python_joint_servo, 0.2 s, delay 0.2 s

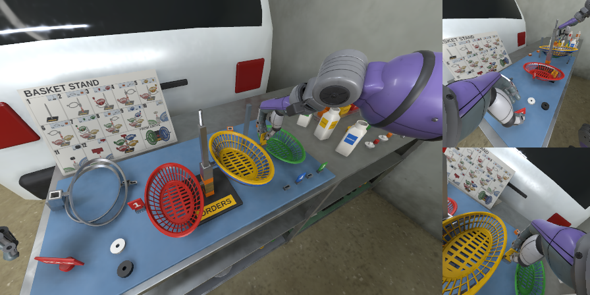R joints 116 68 -83 120 67 -62 41, 518 -213 972, 3 3 -100, 96 29 4, 0, tips 15 40 124, 24 54 125, 7 53 125, -10 42 56. L joints 103 116 -88 125 132 -47 -23, 308 333 946, -17 -47 -87, -94 34 0, 30, tips 15 -24 124, 23 -69 125, 6 -70 125, -10 -40 66. Torso joints 389. Base. Head -11 44. Camera 180 -16 1272, 71 -14 -69, -19 -98 0
right.servo_j([2.020, 1.189, -1.451, 2.101, 1.161, -1.078, 0.718])
right.gripper.move(0.000)
right.move_thumb(0.015, 0.040, 0.124)
right.move_index(0.024, 0.054, 0.125)
right.move_middle(0.007, 0.053, 0.125)
right.move_ring(-0.010, 0.042, 0.056)
left.servo_j([1.800, 2.026, -1.544, 2.175, 2.300, -0.825, -0.401])
left.gripper.move(0.030)
left.move_thumb(0.015, -0.024, 0.124)
left.move_index(0.023, -0.069, 0.125)
left.move_middle(0.006, -0.070, 0.125)
left.move_ring(-0.010, -0.040, 0.066)
torso.move(0.389)
base.move(0.000, 0.000, 0.000)
head.move(-0.195, 0.760)

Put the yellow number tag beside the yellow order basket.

right.servo_j([2.006, 1.190, -1.456, 2.102, 1.145, -1.065, 0.723])
right.move_thumb(0.017, 0.061, 0.115)
right.move_index(0.022, 0.045, 0.122)
right.move_middle(0.006, 0.044, 0.120)
left.gripper.move(0.031)
left.move_index(0.023, -0.070, 0.125)
left.move_middle(0.006, -0.069, 0.125)
left.move_ring(-0.010, -0.041, 0.066)
